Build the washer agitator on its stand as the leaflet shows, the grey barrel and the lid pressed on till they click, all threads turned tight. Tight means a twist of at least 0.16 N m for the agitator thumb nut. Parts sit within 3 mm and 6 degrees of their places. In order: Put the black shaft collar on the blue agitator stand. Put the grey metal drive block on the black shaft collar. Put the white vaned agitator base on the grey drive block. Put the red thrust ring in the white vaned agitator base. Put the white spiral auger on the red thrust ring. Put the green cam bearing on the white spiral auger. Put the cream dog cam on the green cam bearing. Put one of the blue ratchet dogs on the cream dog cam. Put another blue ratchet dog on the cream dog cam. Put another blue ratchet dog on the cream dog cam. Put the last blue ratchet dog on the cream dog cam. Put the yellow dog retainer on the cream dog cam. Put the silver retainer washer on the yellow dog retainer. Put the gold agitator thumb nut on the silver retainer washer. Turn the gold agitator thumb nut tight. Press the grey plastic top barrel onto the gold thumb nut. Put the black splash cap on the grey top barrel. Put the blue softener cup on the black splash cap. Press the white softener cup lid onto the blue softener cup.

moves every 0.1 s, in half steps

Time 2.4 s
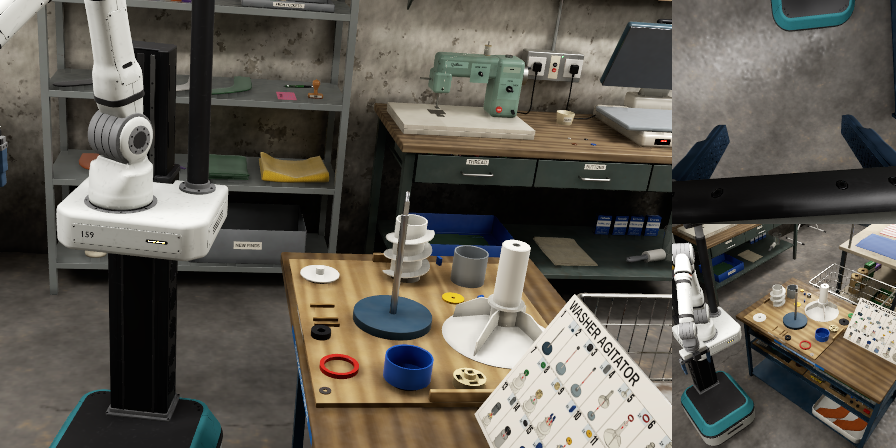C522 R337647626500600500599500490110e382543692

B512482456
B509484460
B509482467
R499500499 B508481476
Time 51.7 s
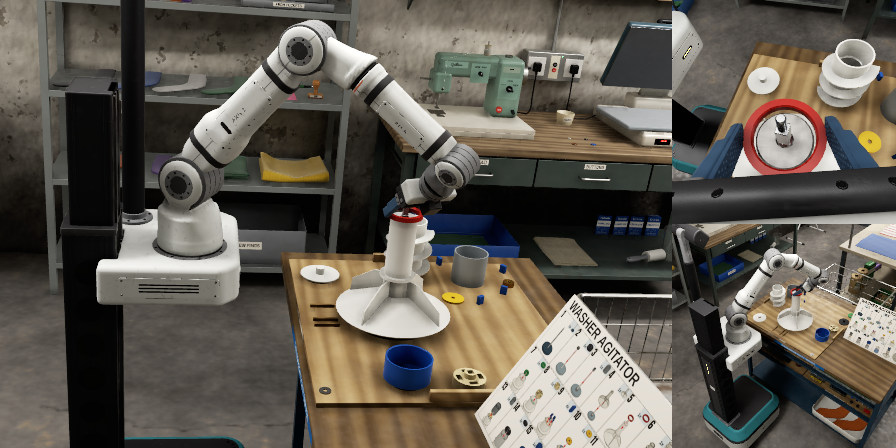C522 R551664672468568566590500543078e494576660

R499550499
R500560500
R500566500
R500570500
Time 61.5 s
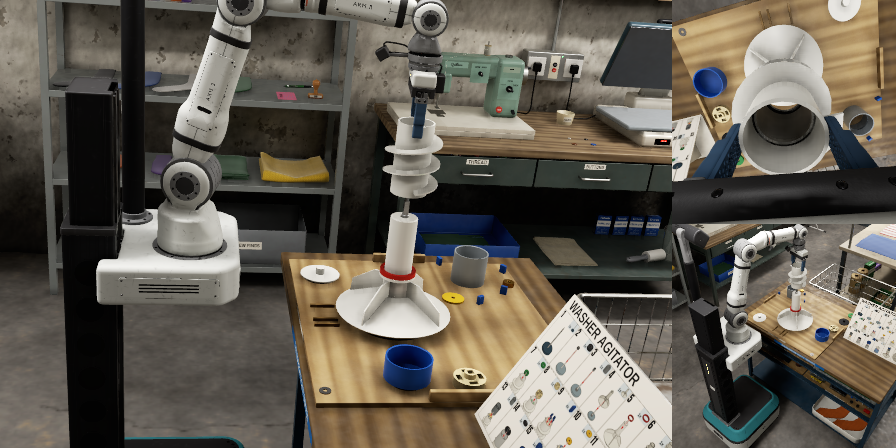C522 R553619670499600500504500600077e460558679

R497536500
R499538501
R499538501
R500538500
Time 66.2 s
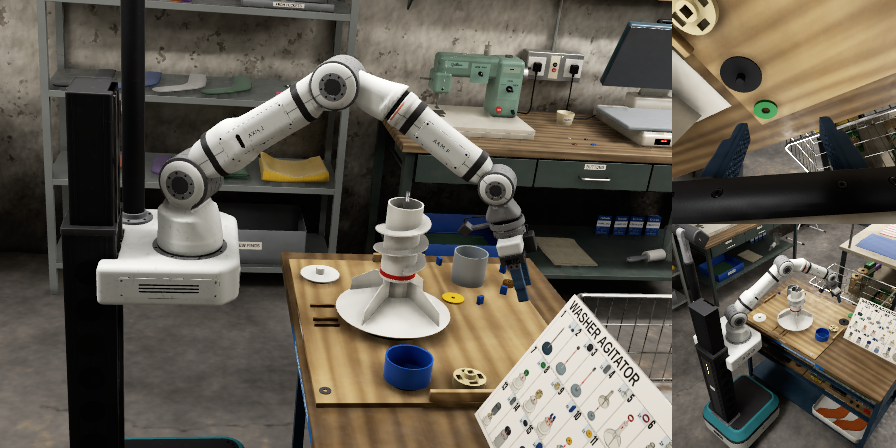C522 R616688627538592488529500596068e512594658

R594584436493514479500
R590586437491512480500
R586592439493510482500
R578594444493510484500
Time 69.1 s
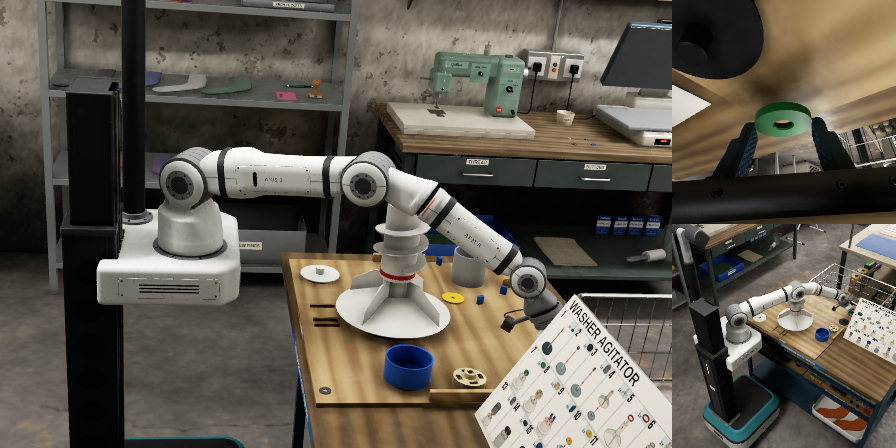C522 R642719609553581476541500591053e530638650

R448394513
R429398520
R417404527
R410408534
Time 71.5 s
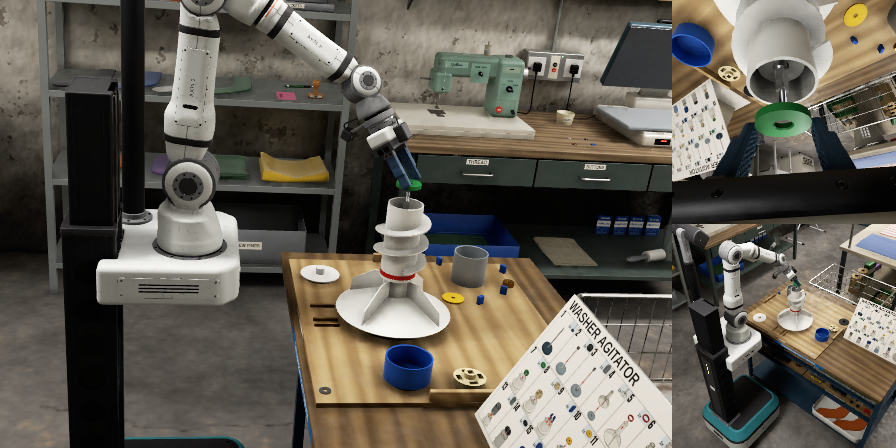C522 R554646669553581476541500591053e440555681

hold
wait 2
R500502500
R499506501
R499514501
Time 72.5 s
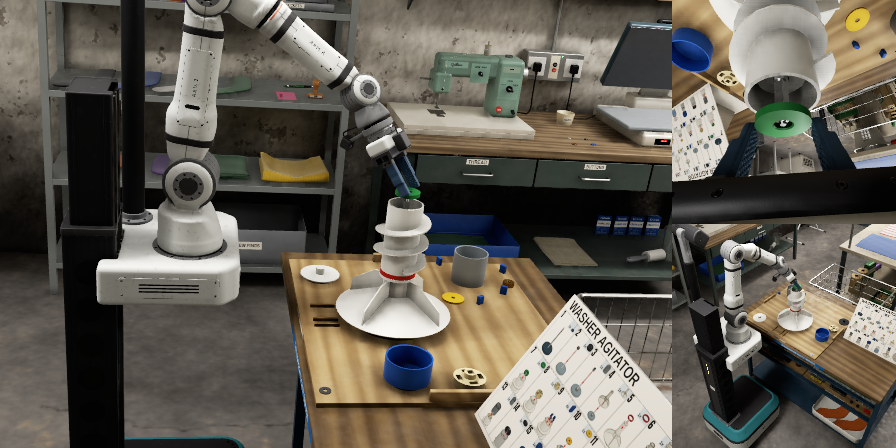C522 R554651669553581476541500591053e443555681

R500522500
R500520500
R500516500
R500510500
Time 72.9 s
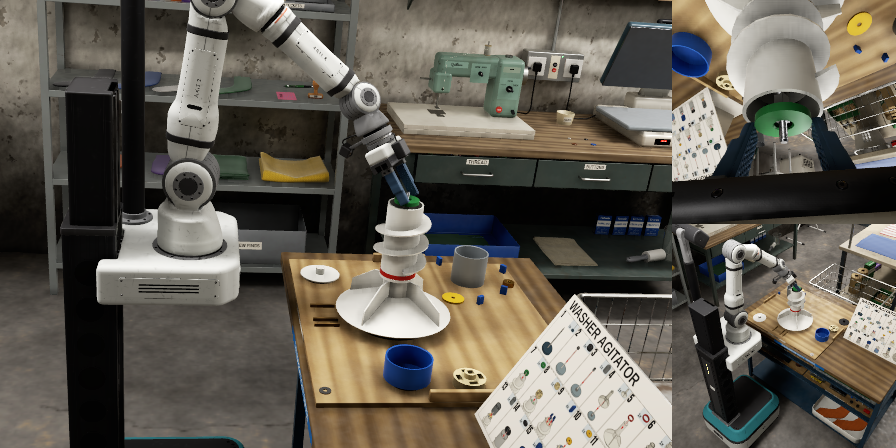C522 R554655669553581476541500591053e446556681

R500506500
hold
hold
hold
R500500500500500500510
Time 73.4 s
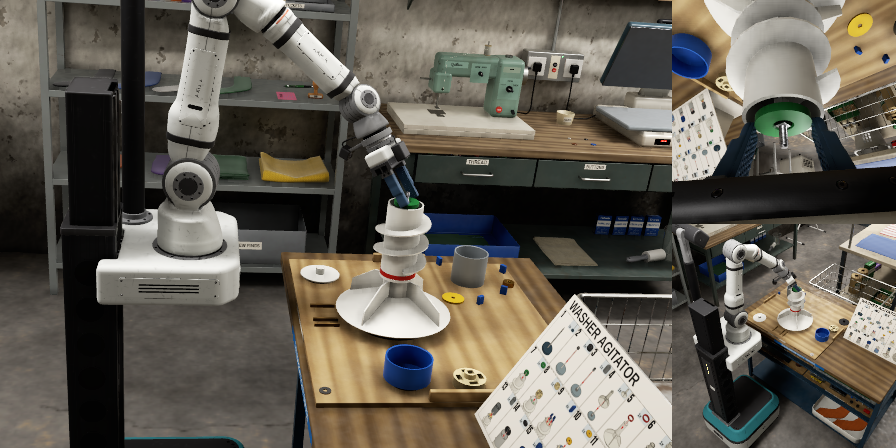C522 R554656669553581476541500591053e446556681

hold
hold
hold
hold
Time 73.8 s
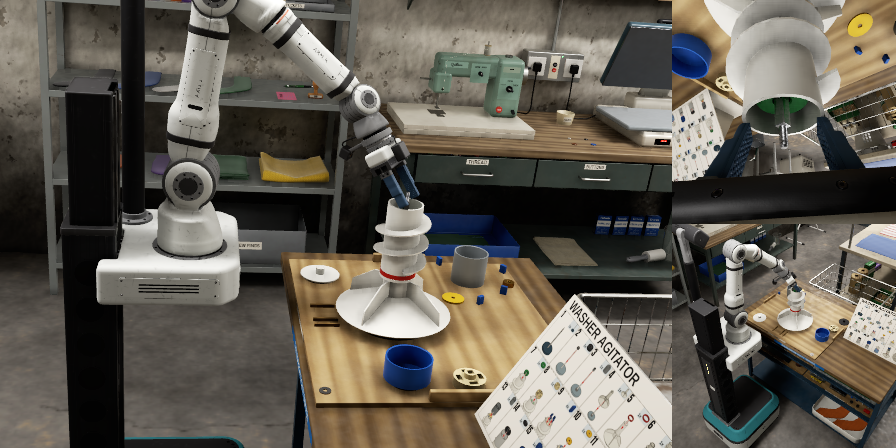C522 R554656669553581476541500591063e446556681

hold
R500494500
R500486500
R507476496
R518464487
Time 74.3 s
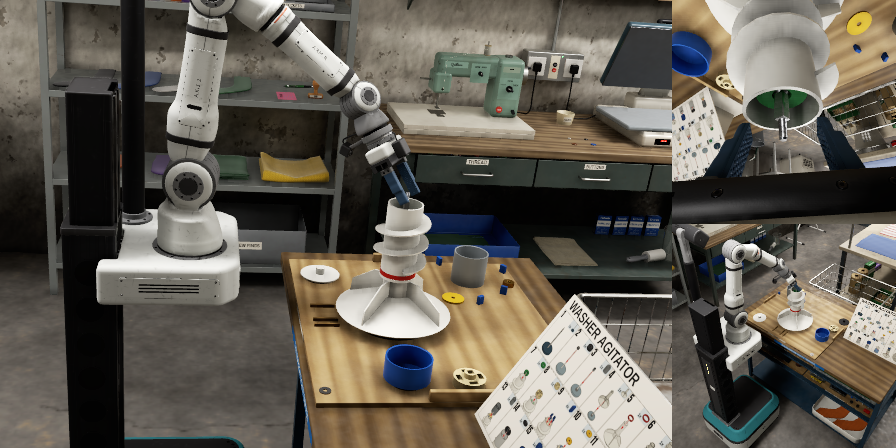C522 R554653669553581476541500591063e445555681

R542476469500500500476
R568510446
R580544433503498506500
R573562432506492511500
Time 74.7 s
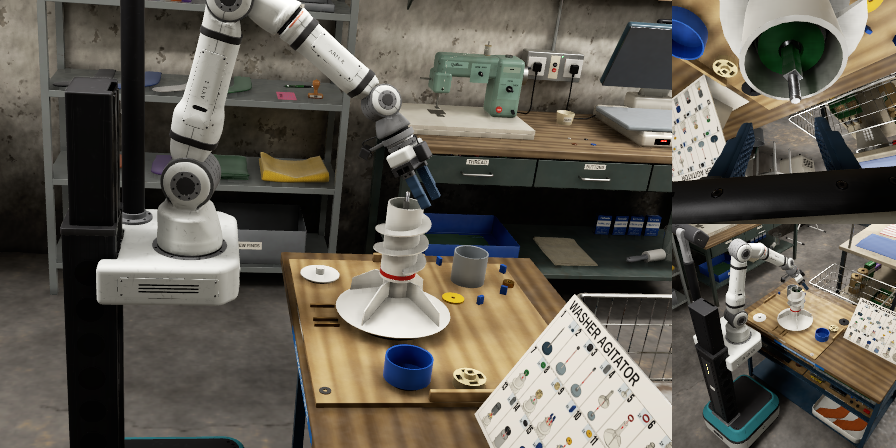C522 R567654659552583477541500591054e457557679

R558566433507486518500
R548570435509482525500
R543578430510478532500
R541586425510474538500
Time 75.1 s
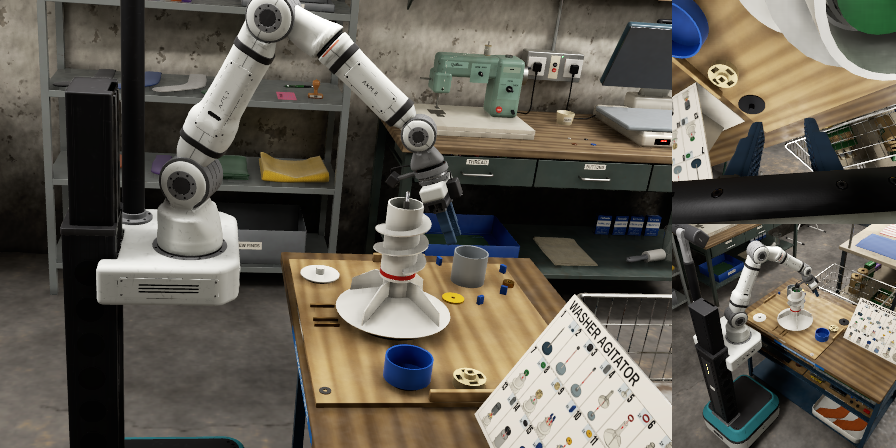C522 R578669646538592488529500596039e479565671

R535590419510470541500
R529592416509470542500
R522594415506474540500
R518596414503478534500
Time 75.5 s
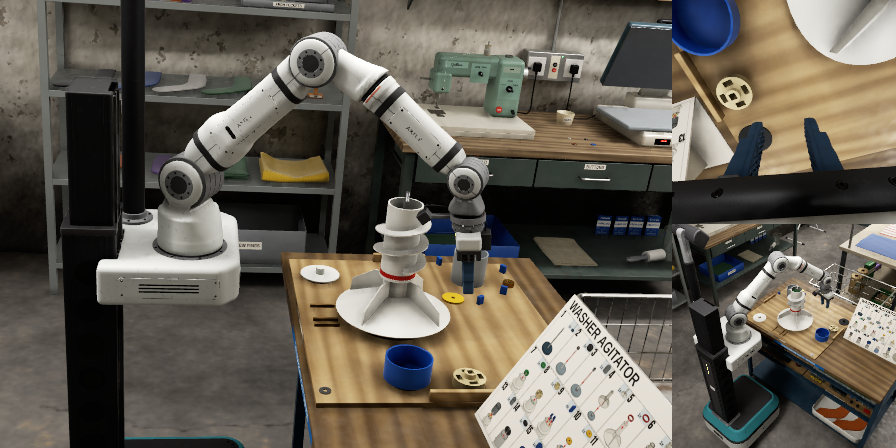C522 R584688628510599500510499600039e502584657

R514596412500484523500
R511598412499492510500
R507590428
R503572452
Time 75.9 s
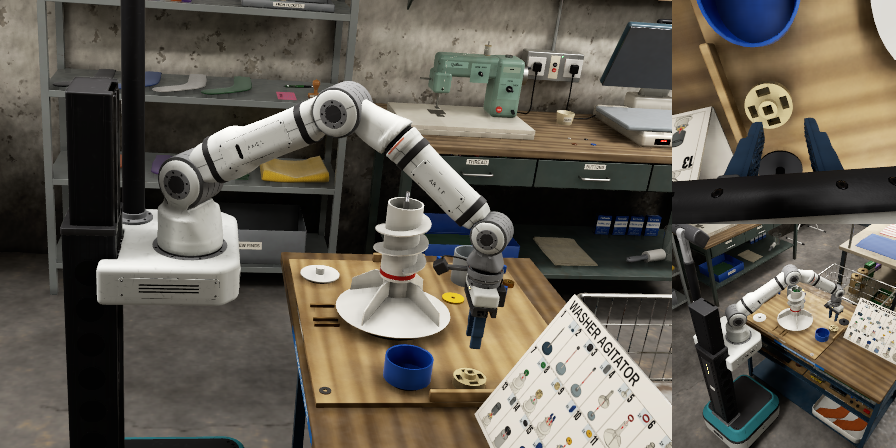C522 R587709611499600501502499600039e514604645

R500546475
R500524489
R500510497500500500500
R500504500
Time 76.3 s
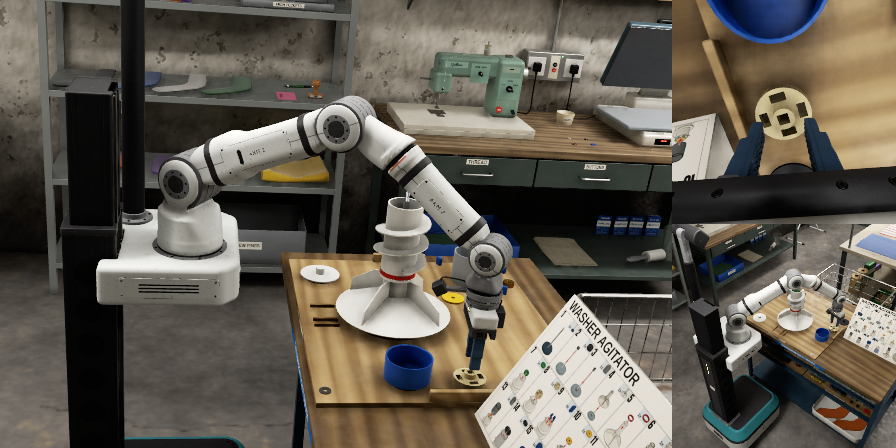C522 R587716608499600501502499600039e516608642

hold
hold
R500504500
R500512500
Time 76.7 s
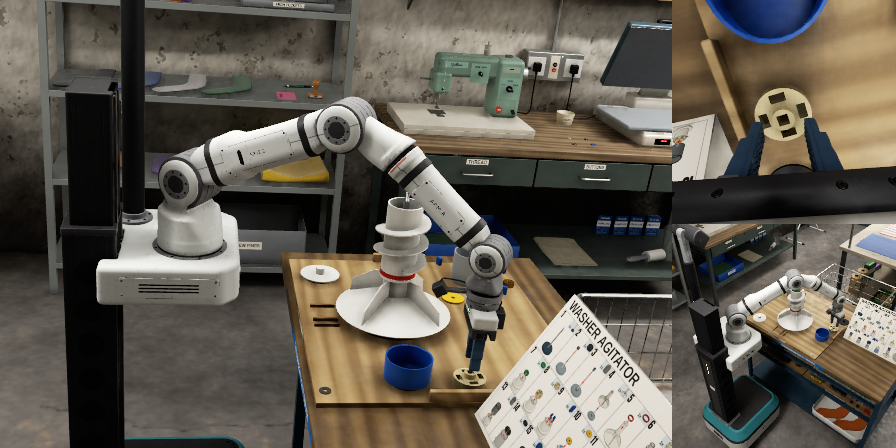C522 R587716608499600501502499600039e516609642

R500524500
R500530500
R500526500
R500520500
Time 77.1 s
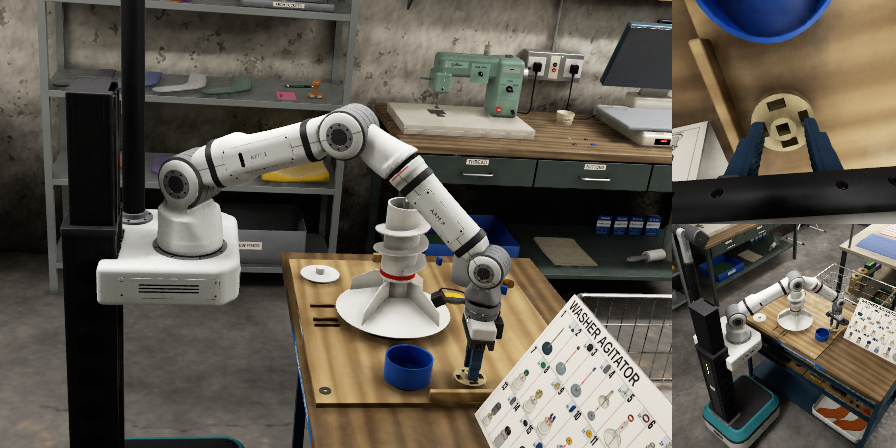C522 R587722608499600501502499600039e517612642

R499512499
R500506500500500500479
hold
hold
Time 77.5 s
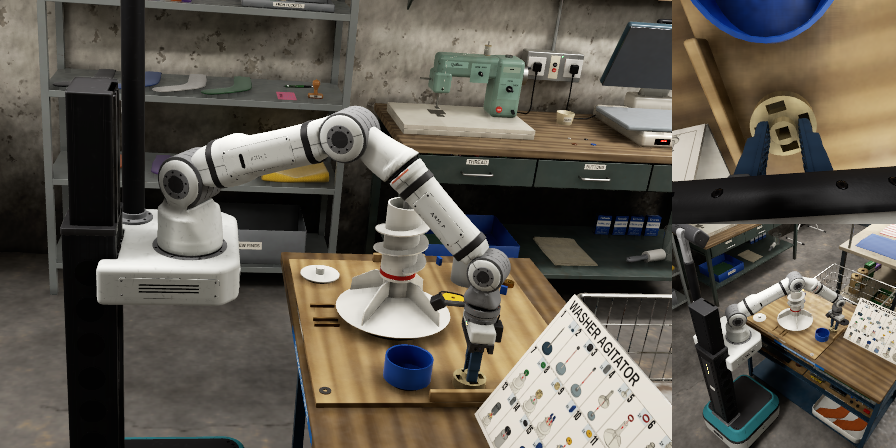C522 R587723608499600501502499600024e518613641

hold
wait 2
R499498499499500499494
R499490499
R499476501
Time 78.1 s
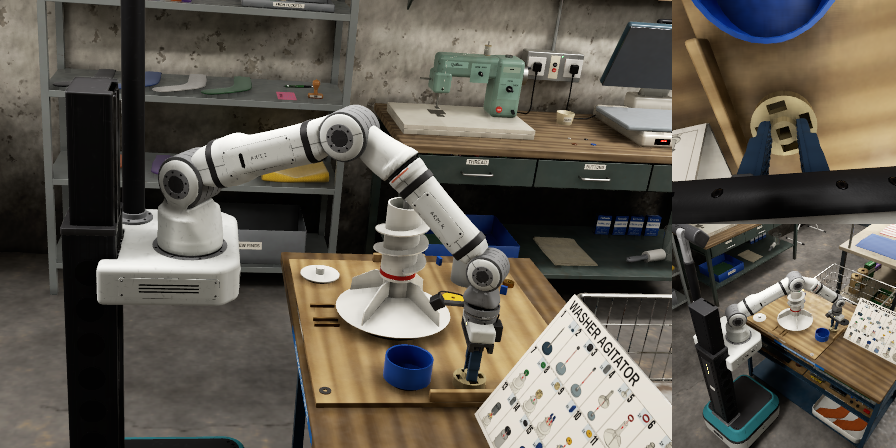C522 R587723607500600500502500600023e517612641

R499438504501502501500
R494402509
R490376518
R483372528500502500500
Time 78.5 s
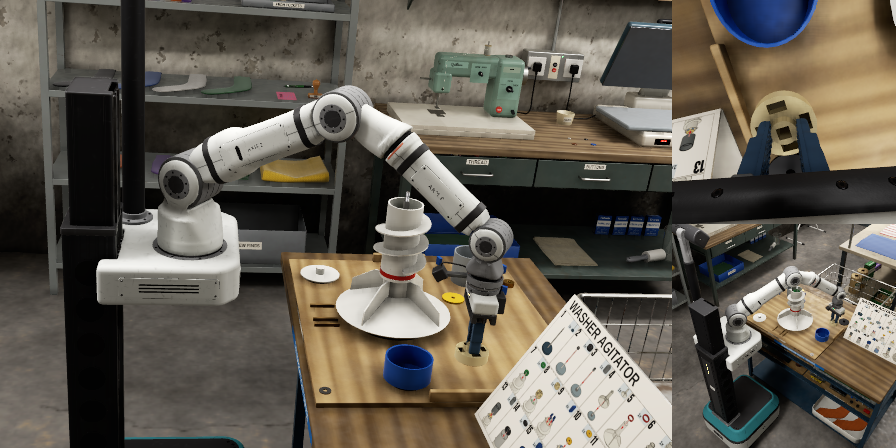C522 R586705609500600500503500600023e512602645

R478374540
R473378550500502500500
R468384558501502501500
R464390565501504501500
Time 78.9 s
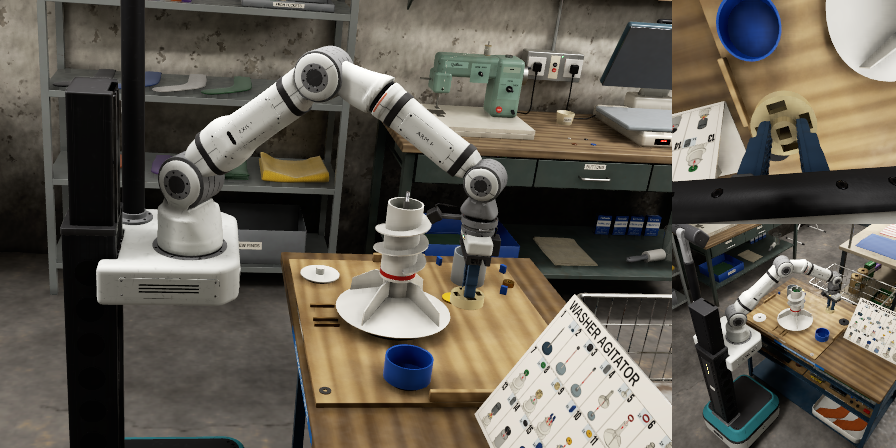C522 R580679619500600500505500600023e502585653

R461396574
R457400581500504500500
R454406586
R451414589501502501500
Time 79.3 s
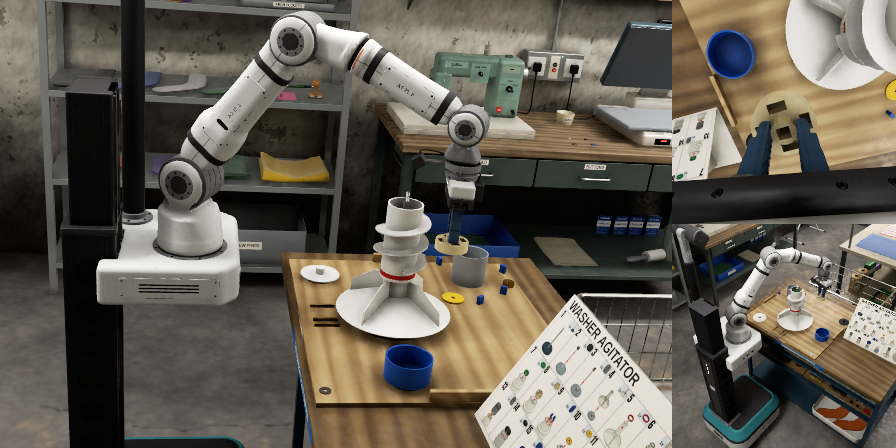C522 R571659635500600500507500600023e488571664

R450420594501502501500
R447426599501504501500
R443436604
R444450602
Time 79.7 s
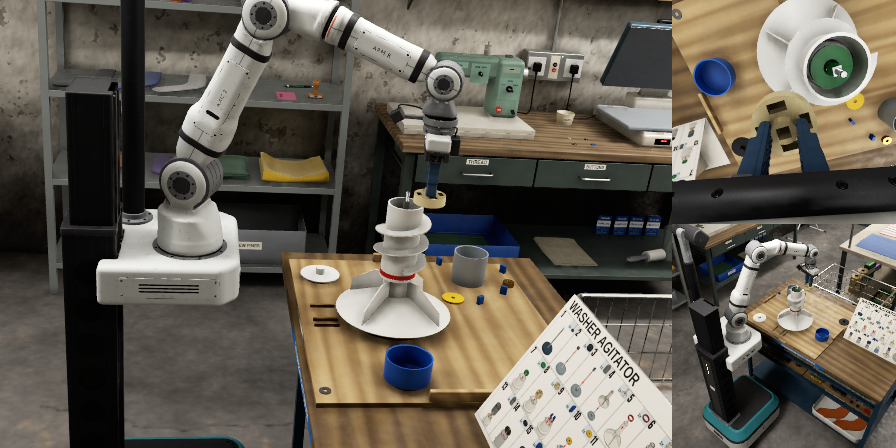C522 R560643655500600500509500600023e472562674

R454476586
R468498564500502500500
R483512534
R493512513
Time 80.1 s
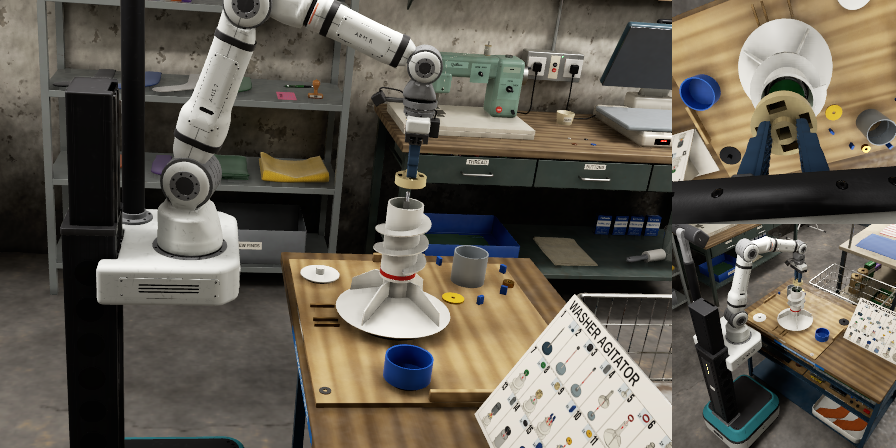C522 R553641669500600500510500599023e463559678

R499510504501500501500
R501508501
hold
hold
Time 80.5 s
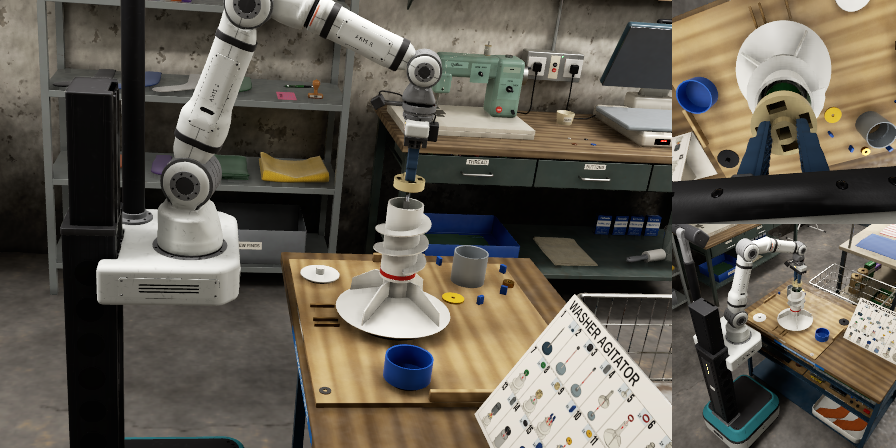C522 R553643670499600500510500599023e464559678

hold
R500500500
R500502500
R500504500
R500508500
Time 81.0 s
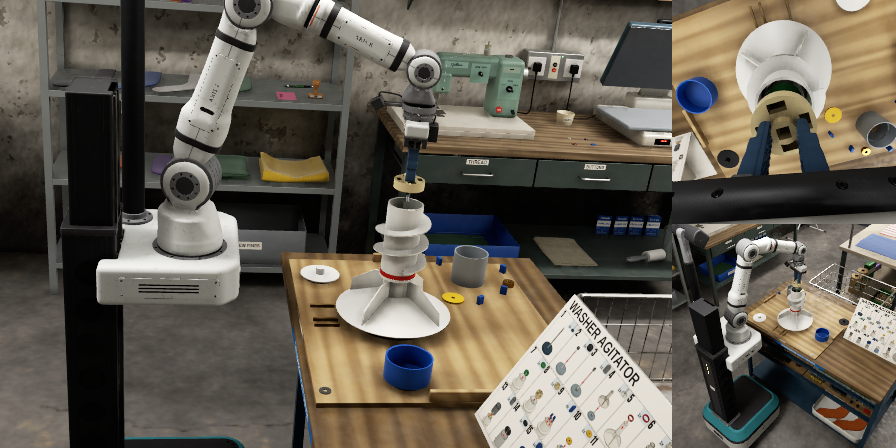C522 R553643670499600500510500599023e464559678

R500510500
R500510500
R499510501
R499512501
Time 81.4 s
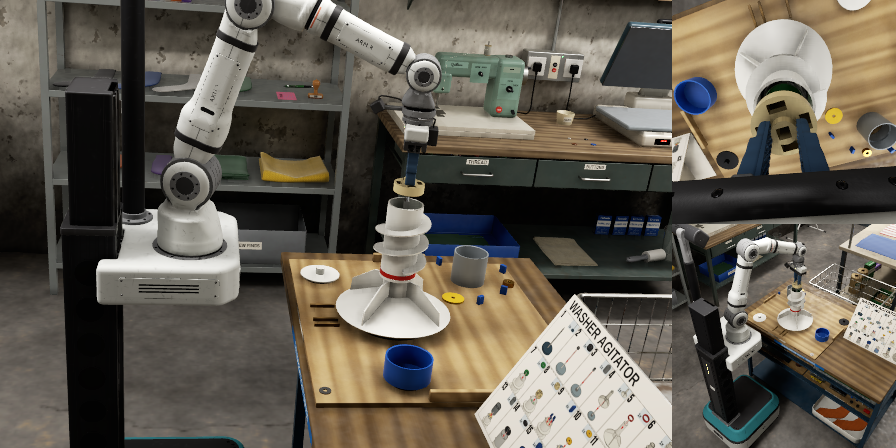C522 R553646670499600500510500599023e465559678

R500512500
R501512499
R499510499
R499510499
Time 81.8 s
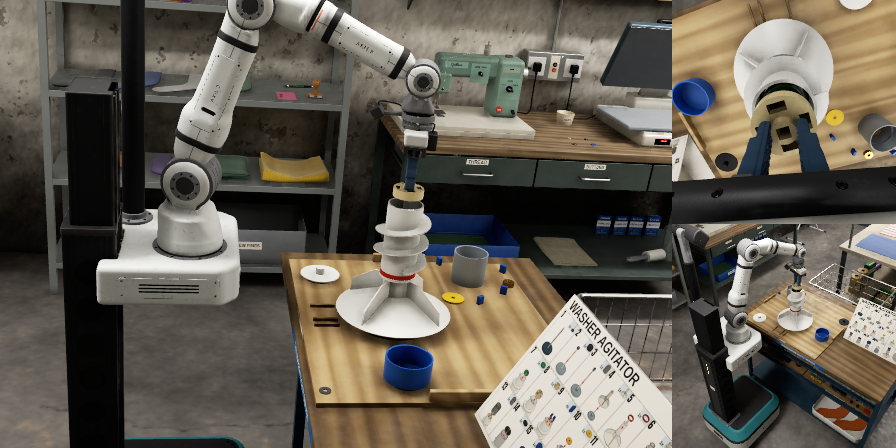C522 R553648670499600500510500599023e465560678

R500510500
R500512500
R500512500
R499510501
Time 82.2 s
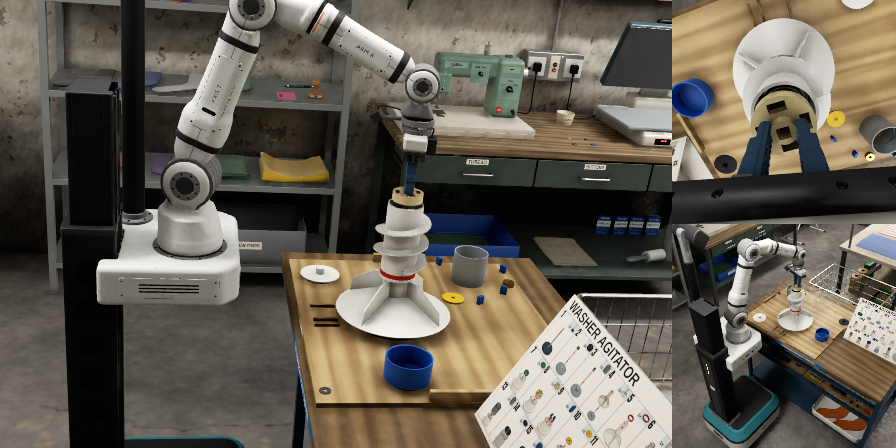C522 R553651670499600500510500599023e466560678

R500510500
R500510500
R500512500
R500512500
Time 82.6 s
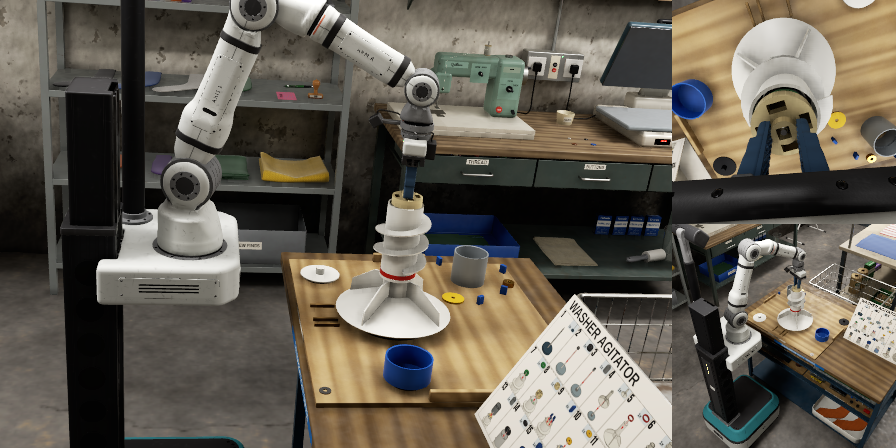C522 R553653670499600500510500599023e467560678

R500510500
R500510500
R500512500
R500512500
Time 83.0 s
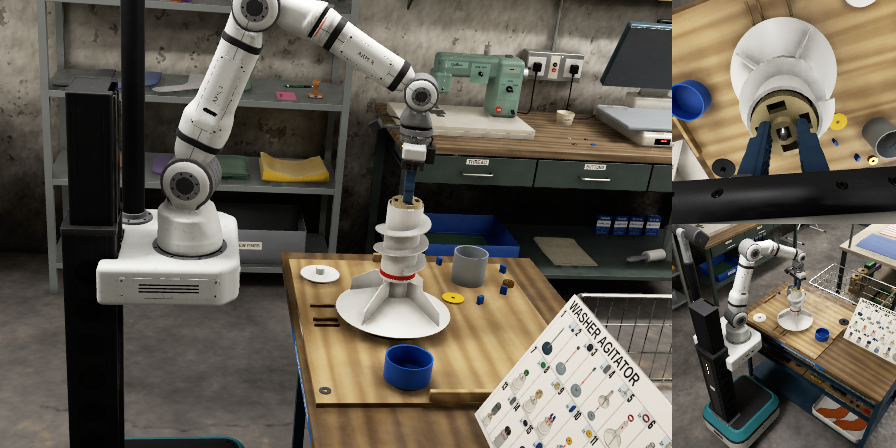C522 R553656670499600500510500599023e468560678

R500510500
R500508500
R500508500
R500506500
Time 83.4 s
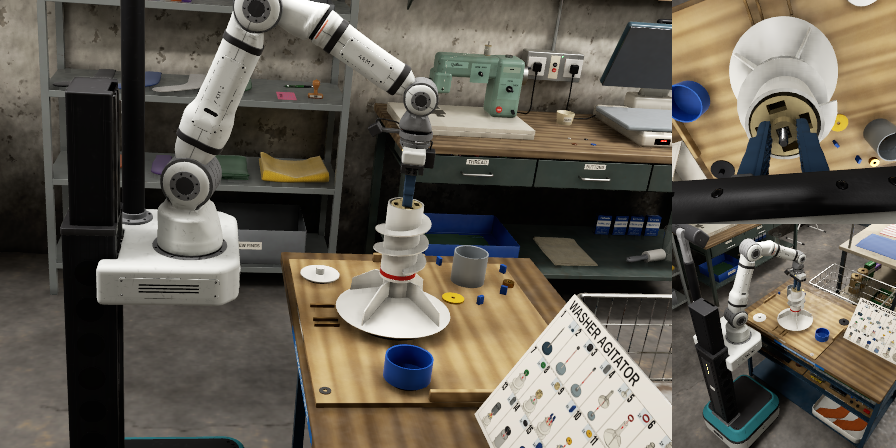C522 R553658670499600500510500599023e469561678

R500504500
hold
R500500500
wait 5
R500500500500500500511
hold
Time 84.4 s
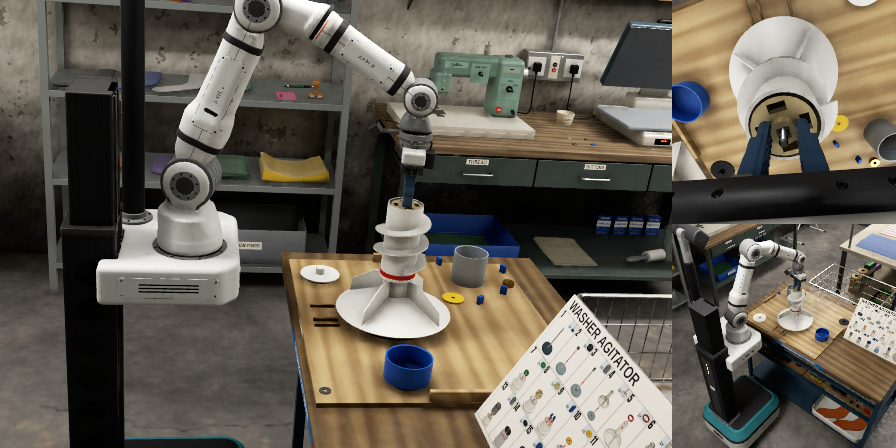C522 R553658670499600500510500599025e469561678

hold
hold
R499496499
R500488500
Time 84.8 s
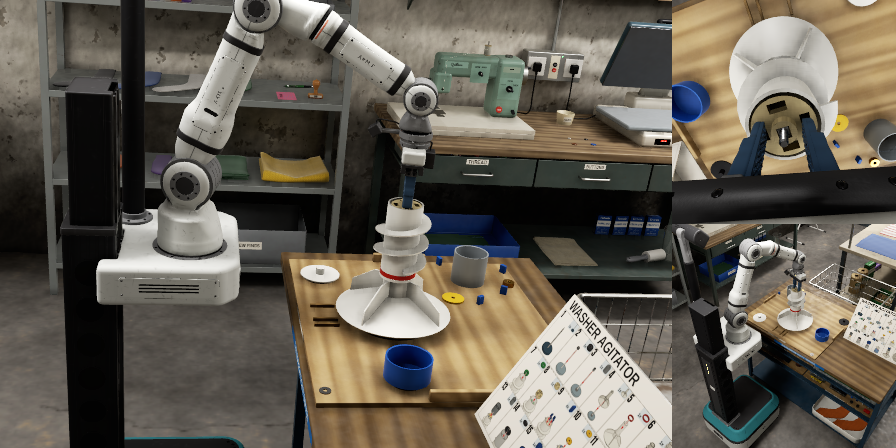C522 R553657670499600500510500599034e469561678

R500476500
R506458500
R524456498500500500497
R555480498
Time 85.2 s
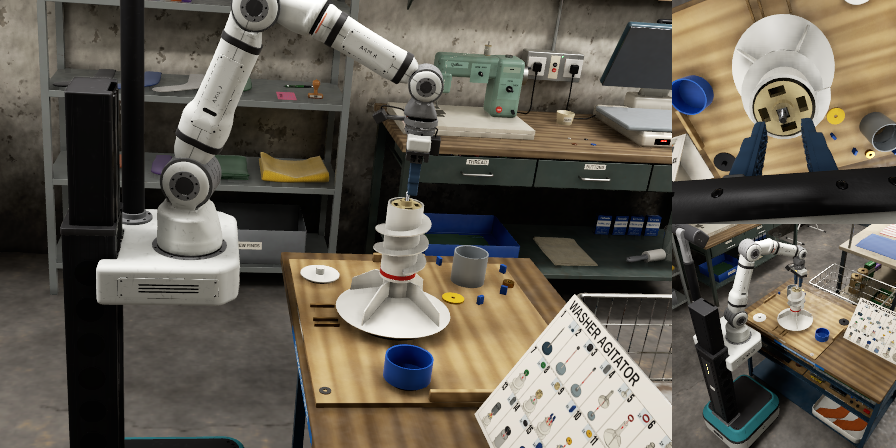C522 R556650669499600500510500599031e468560678

R583518504500500500500
R603550512
R605566522500504500500
R599576531500512500500
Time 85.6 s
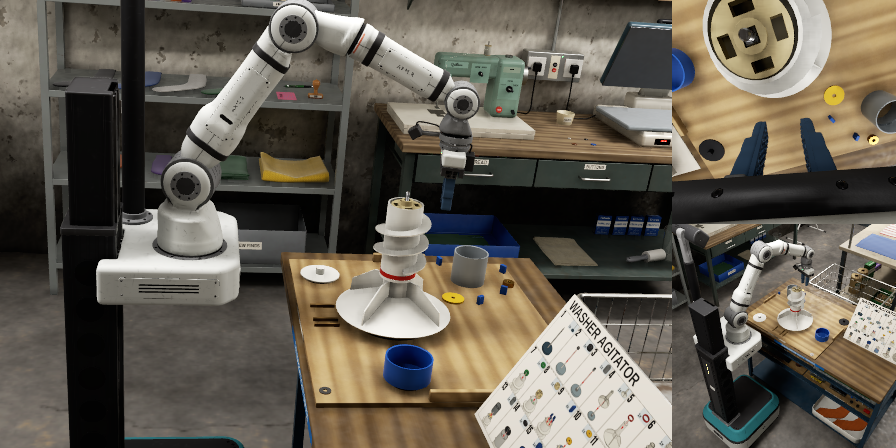C522 R576660673499600500512500599031e487569678

R594584539500522497500
R588588545500534497500
R581590552500542497500
R574594556500548500500
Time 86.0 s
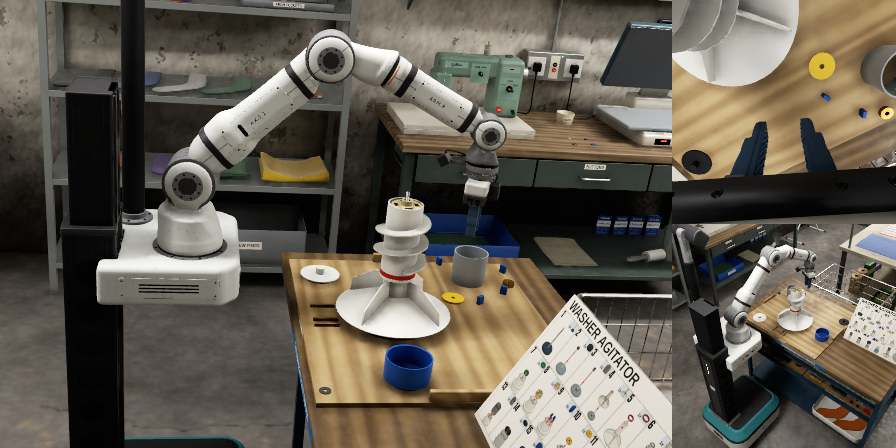C522 R594678682499600500536500593031e506583681

R567598560500552500500
R557602559501552499500
R547608558500550497500
R534614551500548497500
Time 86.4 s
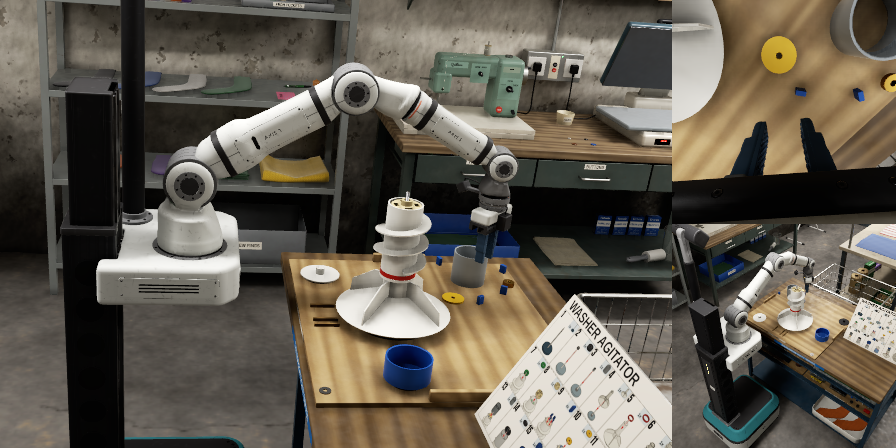C522 R605700694499600500567501574031e520601687

R524610541501540499500
R514590523501528499500
R504560510500516500500
R500532503
